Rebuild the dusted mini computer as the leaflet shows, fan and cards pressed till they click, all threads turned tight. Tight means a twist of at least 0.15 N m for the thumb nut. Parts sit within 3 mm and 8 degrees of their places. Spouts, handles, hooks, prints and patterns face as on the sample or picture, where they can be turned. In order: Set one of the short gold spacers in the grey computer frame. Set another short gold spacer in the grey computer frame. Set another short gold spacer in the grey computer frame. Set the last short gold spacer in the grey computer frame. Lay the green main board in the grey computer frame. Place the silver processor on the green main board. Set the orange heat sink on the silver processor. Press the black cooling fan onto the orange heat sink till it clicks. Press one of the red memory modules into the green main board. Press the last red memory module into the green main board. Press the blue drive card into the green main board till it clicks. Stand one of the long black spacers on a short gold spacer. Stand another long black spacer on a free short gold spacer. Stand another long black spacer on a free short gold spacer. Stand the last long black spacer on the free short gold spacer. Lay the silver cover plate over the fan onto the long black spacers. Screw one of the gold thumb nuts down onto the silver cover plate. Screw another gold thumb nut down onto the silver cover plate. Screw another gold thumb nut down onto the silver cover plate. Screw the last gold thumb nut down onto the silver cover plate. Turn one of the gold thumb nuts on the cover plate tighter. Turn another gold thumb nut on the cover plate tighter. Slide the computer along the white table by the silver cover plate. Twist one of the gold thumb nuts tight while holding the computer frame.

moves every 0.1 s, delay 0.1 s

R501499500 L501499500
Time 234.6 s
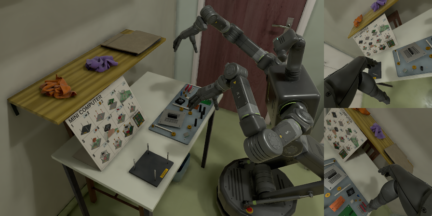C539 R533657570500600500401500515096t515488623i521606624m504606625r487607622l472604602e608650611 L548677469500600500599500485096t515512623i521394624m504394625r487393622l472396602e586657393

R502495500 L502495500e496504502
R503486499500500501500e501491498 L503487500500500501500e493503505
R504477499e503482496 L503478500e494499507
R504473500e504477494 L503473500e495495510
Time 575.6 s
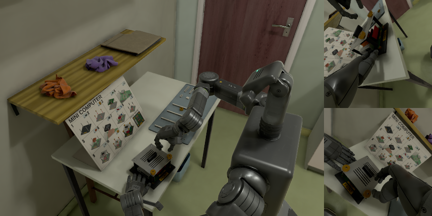C539 R506714445500600500407500537028t515526624i524569625m506569625r490540566l479539560e562669509 L472749399482598510485507401029t555396574i527357597m504347602r482355597l460377585e497695297

R524509546500499500500e555501531 Li502509509
R524509546500499500500e559500527
R525509547500499499500e563497523 Li502508509
R525509547500499499500 Lm502514513
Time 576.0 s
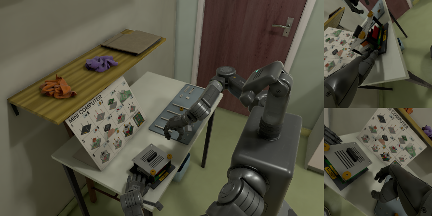C539 R516718462499600500407499536030t515524625i524569625m506570625r490540566l479539560e580669518 L472749399482598510485507401029t555396574i527357597m504347602r482355597l460377585e497695297

R524508546500498500500 Li502508508
R523509546 Li502507507m502513513
R523510545500499500500
R523511544 Lm502513512
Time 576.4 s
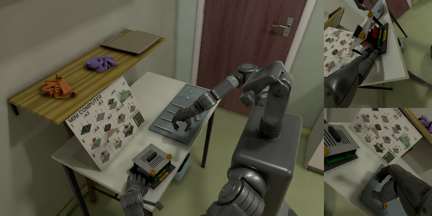C539 R527722482500600500406500534030t515525625i524569625m506570625r490540566l479539560e608668523 L472749398482598510485507401030t555396574i527356597m504347602r482355597l460377585e497695297

R522512542500499499500 Lm502513512
R520515539
R518518535500499500500
R513519527
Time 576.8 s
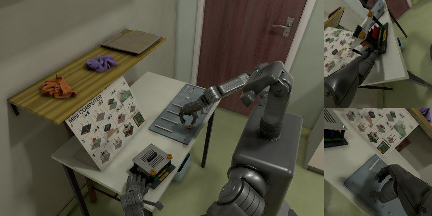C539 R536727500500600500405500533030t515525625i524569625m506570625r490540566l479539560e630665521 L472749398482598510485507401030t555396574i527356597m504347602r482355597l460377585e497695297

R507520516 Li502507507
R501517507
R499512502
R498506500 Li502508507
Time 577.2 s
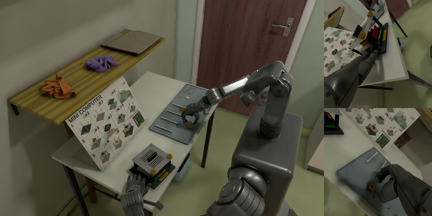C539 R540736506500600500405500532030t515525625i524569625m506570625r490540566l479539560e636665519 L472749399482598509485507401030t555396574i527356597m504346602r482355597l460377585e497695297

R498502499
hold
R499500500 Li502509509
Lm502514513
R499503500
R498509500499499500500
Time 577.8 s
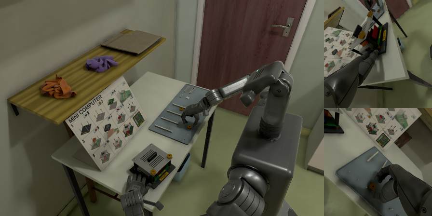C539 R540736506500600500405500532030t515525625i524569625m506570625r490540566l479539560e635666519 L472749399482598509485507401030t555396574i527357597m504347602r482355597l460377585e497695297

R498513500
R498514500
R498510500
hold
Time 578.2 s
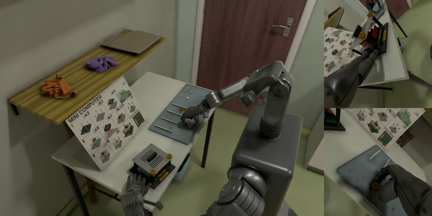C539 R539741506500600499405500531030t515525625i524569625m506570625r490540566l479539560e634667519 L472749399482598510485507401029t555396574i527357597m504347602r482355597l460377585e497695297

Li502509509
Rt500504500i500498500m500498500
Rt500506500i500496500m500496500
R499500500i500496500m500496500 Li502508509m503513512
Rt500506499i500495500m500496500
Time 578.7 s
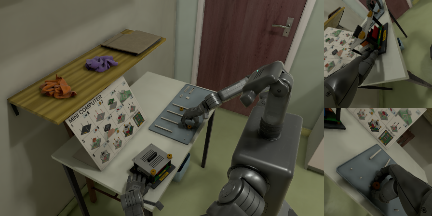C539 R539742506500600499405500531024t515528625i524567625m506567625r490540566l479539560e634667519 L472749399482598510485507401029t555396574i527357597m504347602r482355597l460377585e497695297

Rt500505500i500495500m500496500
Ri500495500m500496500 Li502507508
Rt500501500i499499500m501500500 Li503507507
Rt500506498i499498499m500498499r500500499l500500499
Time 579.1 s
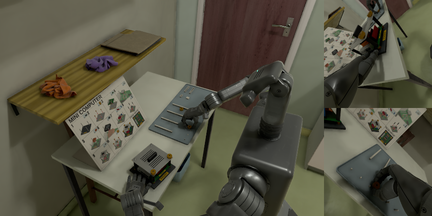C539 R539742506500600499405500531017t515531625i524563626m506564625r490540566l479539560e634667519 L472749399482598510485507401030t555396574i527356597m504347602r482355597l460377585e497695297

Rt501511496i499496498m500496498r500500497l500500497 Li502509509
Rt501513496i499494498m500494498l501500497 Li503507507m502512512
R498499500t501511496r500500497
R498492500t501511497i499493499m500493498r500500497l501501497
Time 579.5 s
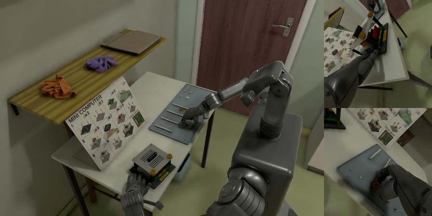C539 R540742506500600499405500531016t515533624i524563625m506564625r490540564l479539557e634667519 L473749399482598510485507401029t555396574i527358598m504348603r482355597l460377585e497695297

R498485501r500500497 Li503506506
R499483501i499493498r500500497l500500498 Li502506505m502511511
R499486500r500500497l500500498 Li502506505m502511510
R498491500 Li503505504
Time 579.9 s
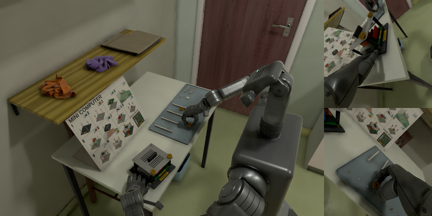C539 R540737506500600499405500531016t515532624i524562625m506563625r490540560l479540554e636666519 L472749399482598510485507401029t555396574i527358598m504347603r482355597l460377585e497695297

Rt501513496r500501498l500501498 Li503504503
Li503503502m502510510
Li503502501
Rr499501499l500501499 Li503502500
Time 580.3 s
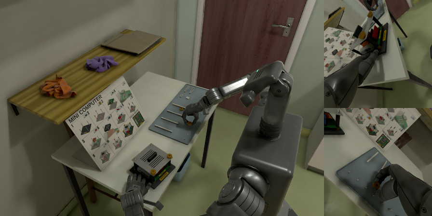C539 R539735506500600499405500531015t515532624i524562625m506563625r491541558l479541552e636665519 L472749399482598510485507401030t555396574i527357597m504347602r482355597l460377585e497695297

Li503501499
R498500500 Li503501499
R498501499t502512496r500501499 Li503502500
R498501500 Li503503502
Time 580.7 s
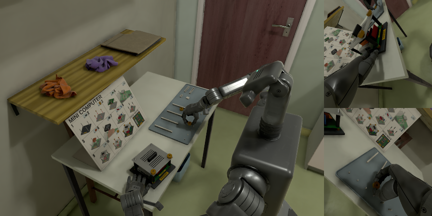C539 R539735506500600499405500531015t515532624i524562625m506563625r490541557l478542551e636665519 L472750398482598509485506401032t555396574i527355593m504344599r482355597l460377585e497695297

Li503503504
Li503503504m502515515
Li503504505
R497495499 Lm502516516
R495487496500498500500 Li502504505m502517516
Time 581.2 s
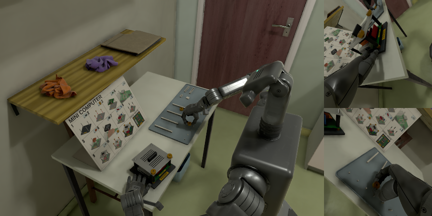C539 R539735506500600499405500531015t516532624i524562625m506563625r490542556l478542551e635666519 L472750398482598509485506401032t555396574i527355593m504344599r482355597l460377585e497695297

R489481490500494500500 Li502504506
R480478481500489500500e483496506 Lm502517517
R471478474500485500500e471498508 Li502505506m503517516
R466480470500482500500e463500508 Li502504505m503518517
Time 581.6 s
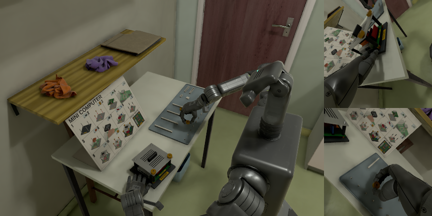C539 R535728501499600499403499523015t516532624i524562625m506563625r490542556l478542551e632665520 L472750398482598509485506401031t555396574i527355595m504345600r482355597l460377585e497695297

R465484467500481500500 Li502505505
R464485466500481500500 Li502505506
R464486467500481500500 Lm502518517
R464486467500481500500 Li502505506
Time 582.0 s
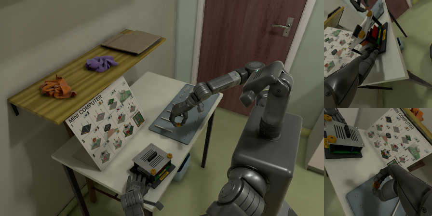C539 R520721487500600500400500496015t516532624i524562625m506563625r490542556l478542551e615665523 L472749399482598509485506401031t555396574i527356595m504346601r482355597l460377585e497695297

R464486466499480501500 Li502506506m502519517
R465487467499481501500e456496495 Li502506506
R464488466500481501500e453495492 Li501506507
R465490467500481500500e452496488
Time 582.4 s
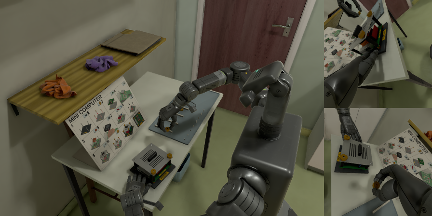C539 R505715473499600499406499467015t516532624i524562625m506563625r490542556l478542551e595664522 L472749399482598509485507401030t555396574i527356596m504346602r482355597l460377585e497695297

R467494469500482500500
R469498471500483501500
R476506477499487501500
R486513487499492500500
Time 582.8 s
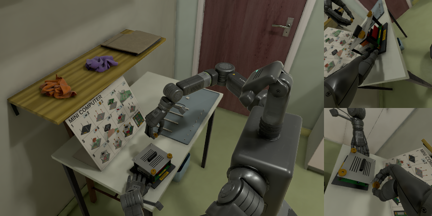C539 R490713458499600499420499441015t516532624i524562625m506563625r490542556l478542551e572665515 L472749399482598510485507401030t555396574i527356596m504346602r482355597l460377585e497695297

R494516496500497500500t500512497i499494498m499494497r500501499 Lm502519516
R498512499
R500507500500500501500
hold
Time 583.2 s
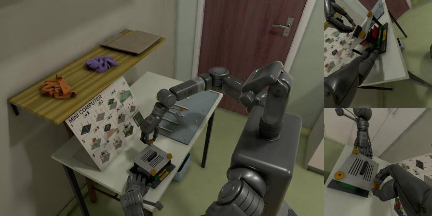C539 R487718455499600499422499437015t515532624i524562625m506562625r490543556l478542551e571668514 L472749399482598510485507401030t555396574i527356597m504347602r482355597l460377585e497695297

Lm502519516
hold
Lm502519517
hold
Li500506505
R500499501 Lm502518517
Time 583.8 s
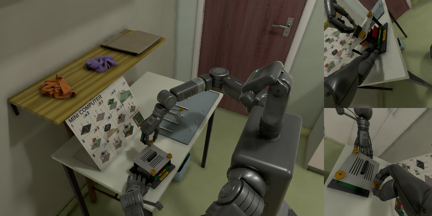C539 R487719455499600499423498437015t515532624i524562625m505562625r490543556l478542551e571668514 L472749399482598510485507401030t555396574i527356597m504347602r482355597l460377585e497695297

Li500506506
Li501505506
Lm503517516
Li501506507
R499500501500500499500 Lm503517515
